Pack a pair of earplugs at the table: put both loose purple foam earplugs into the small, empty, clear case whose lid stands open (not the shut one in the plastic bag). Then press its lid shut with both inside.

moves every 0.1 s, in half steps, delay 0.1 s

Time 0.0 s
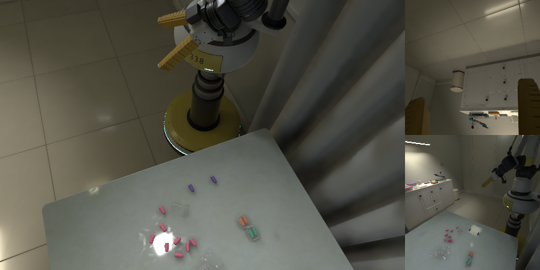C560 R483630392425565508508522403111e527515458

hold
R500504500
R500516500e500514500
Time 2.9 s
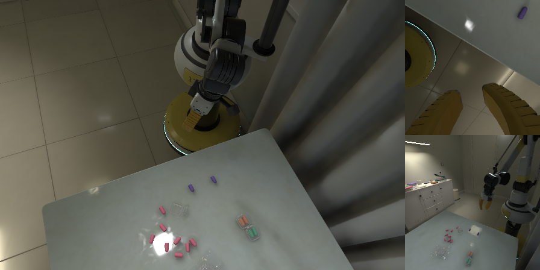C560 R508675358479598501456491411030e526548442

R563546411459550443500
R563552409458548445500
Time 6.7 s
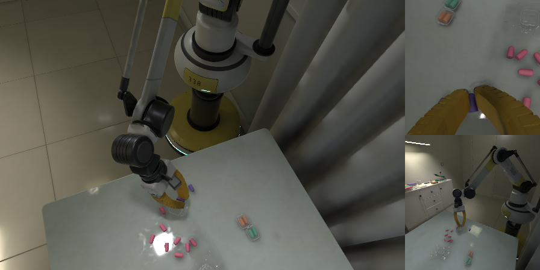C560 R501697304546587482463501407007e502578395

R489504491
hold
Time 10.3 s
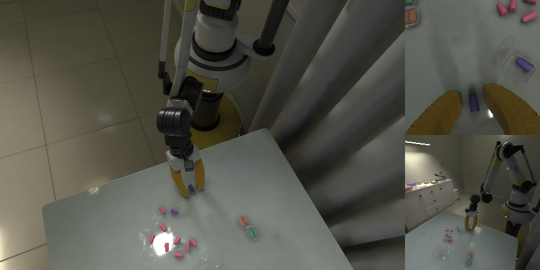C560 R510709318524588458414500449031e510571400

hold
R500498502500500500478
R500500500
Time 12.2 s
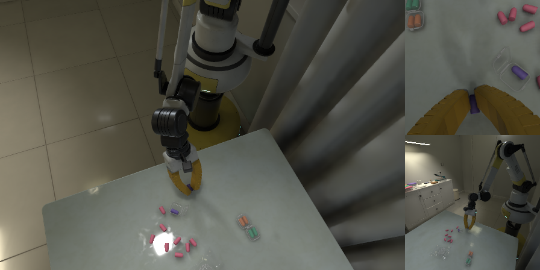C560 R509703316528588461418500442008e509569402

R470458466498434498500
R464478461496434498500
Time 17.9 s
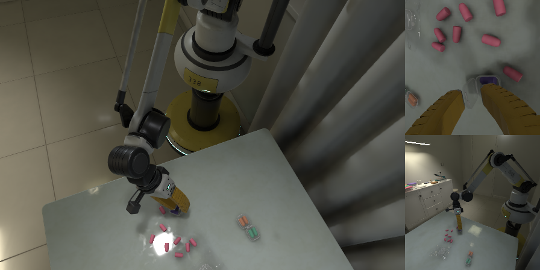C560 R500702303547587483418550528025e500583392

R479506508511500529500
R483504506514500538500
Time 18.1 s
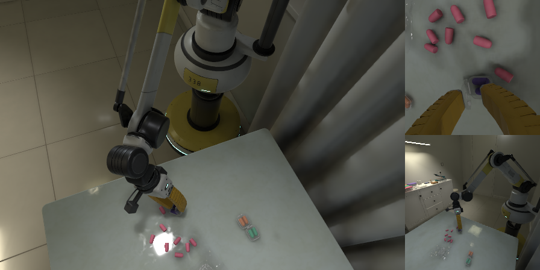C560 R498703304543589485416545529025e500582392

R483506504513500540500
R485508504512500536500
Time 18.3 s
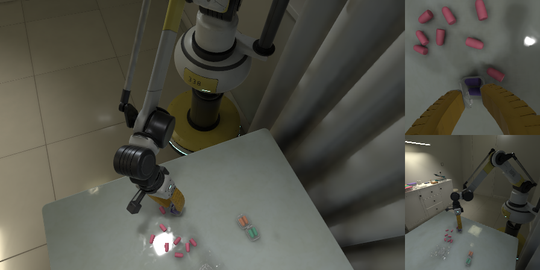C560 R496704304531594489411533531025e503581392

R489508505510500531500
R494506503509500523500
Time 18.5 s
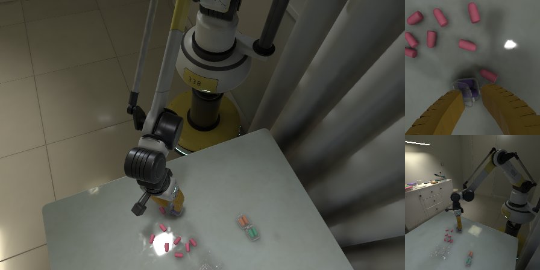C560 R495704305522597492408523532025e506580392

R496506502506500517500
R496506502
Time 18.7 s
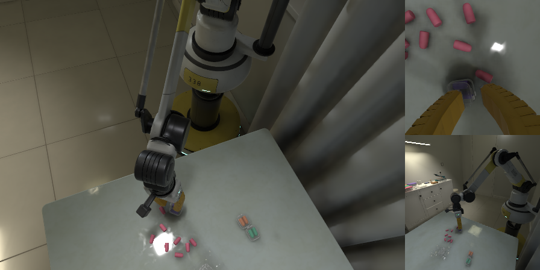C560 R494705305511599496406511533025e509580391

R498506502
R498506502
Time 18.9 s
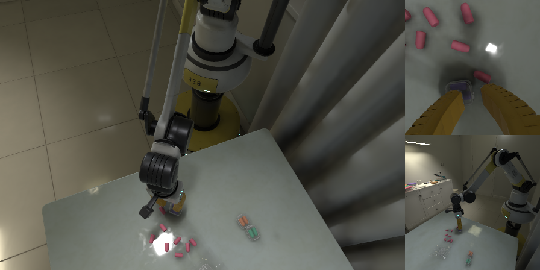C560 R493706305507600498406508532025e510580391

R500506500
R500508500
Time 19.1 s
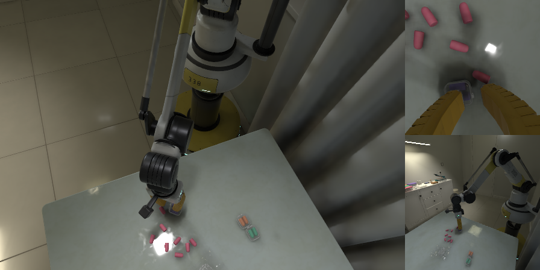C560 R493706305507600497406507532025e509581391

hold
R498506500
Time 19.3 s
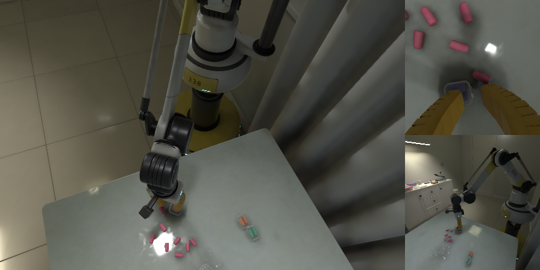C560 R493707305507600497406507532024e509581390

hold
hold
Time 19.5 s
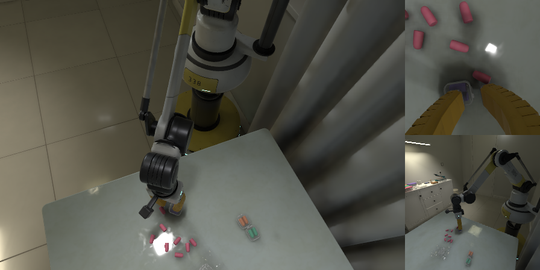C560 R493707305507600497406508532024e509581390

R500482500498500502500
R500458502494500503535
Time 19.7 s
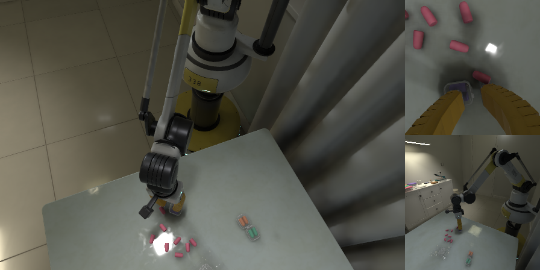C560 R493707305507600497406508532024e509581390

R501434506479502510500
R503424510462502516500
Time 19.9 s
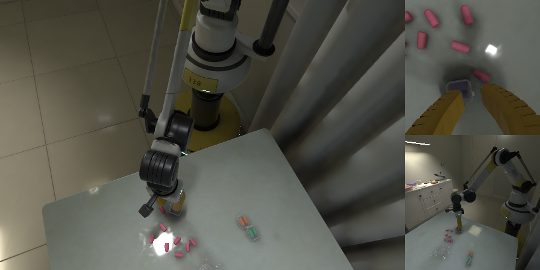C560 R493703305506600496406508532025e510578393

R504418517451502518500
R504424519449502518500
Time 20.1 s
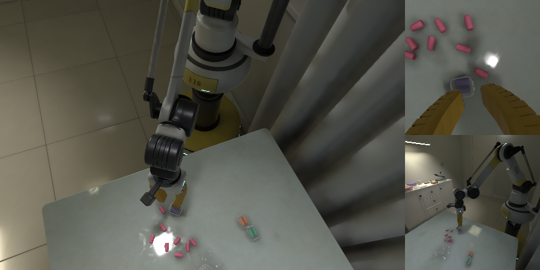C560 R493695306501599483406507532030e512570401

R504436519458502517500
R504450517473500511500
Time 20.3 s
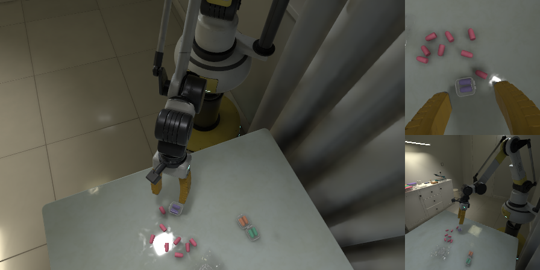C560 R493687308495594466405506532060e515562410

R503472508485500506500
R500490502
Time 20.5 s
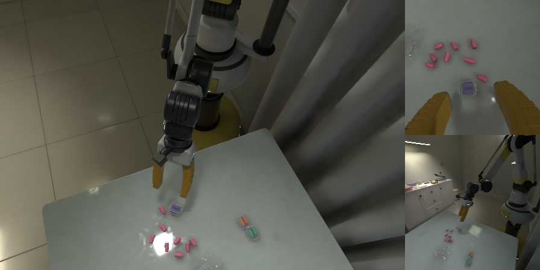C560 R494682310491589456405505531060e517557417

hold
hold
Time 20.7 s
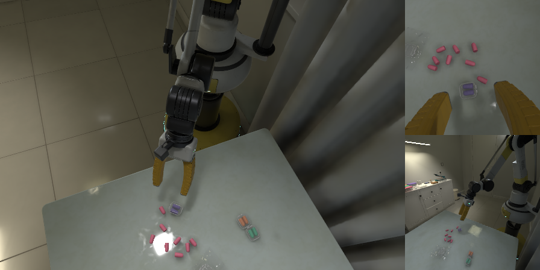C560 R494680311490588454405505531060e518557419

hold
hold
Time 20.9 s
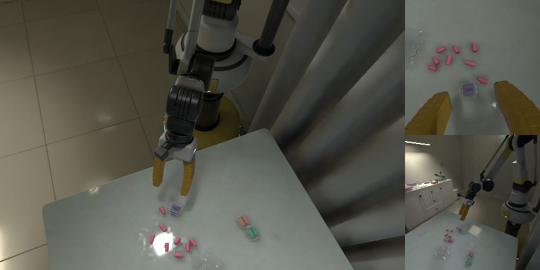C560 R494680310490588454405505531060e518557419

hold
hold
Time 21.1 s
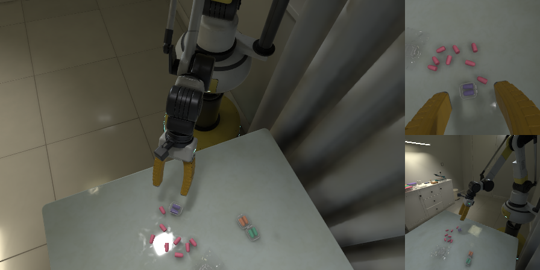C560 R494680310490588454405505531060e518557419

hold
hold
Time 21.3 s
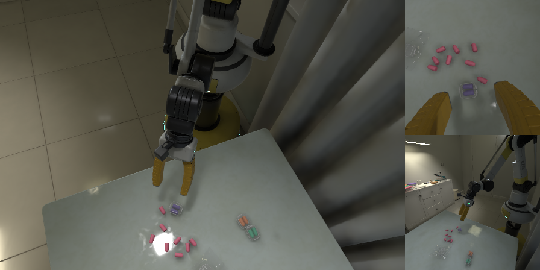C560 R494680310490588454405505531060e518557419

hold
hold
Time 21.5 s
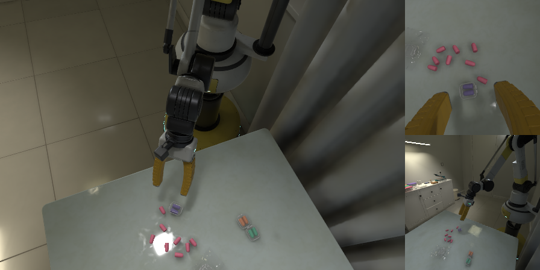C560 R494680310490588454405505531060e518557419

done
